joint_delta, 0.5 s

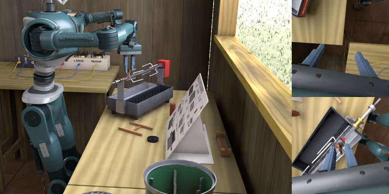R joints 94 17 -87 98 -85 95 147, 414 -12 248, -2 -3 -100, -91 -41 3, 21. L joints 133 92 -121 130 -83 101 119, 303 370 264, 0 0 -100, -99 17 0, 76. Torso joints 493. Base. Camera 583 -1866 705, -4 95 -31, 100 5 2

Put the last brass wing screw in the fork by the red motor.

R510499508497511511502502 B500500500
